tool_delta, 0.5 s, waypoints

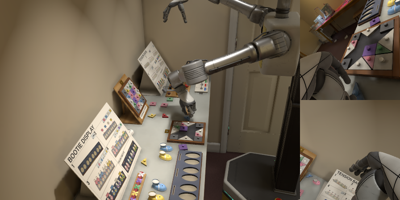R 126 361 1647, -5 100 2, -94 -5 33, 104, tips 9 -10 133, 25 112 135, 7 113 135, -11 113 131. L 170 852 1372, 12 99 1, -51 5 86, 14, tips 16 -30 122, 18 -72 123, 7 -47 80, -11 -44 71. Camera 880, -3 47 88, 100 6 0

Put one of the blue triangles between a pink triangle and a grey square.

L500501515500500500491t501493500i501507500m500500500r500500500
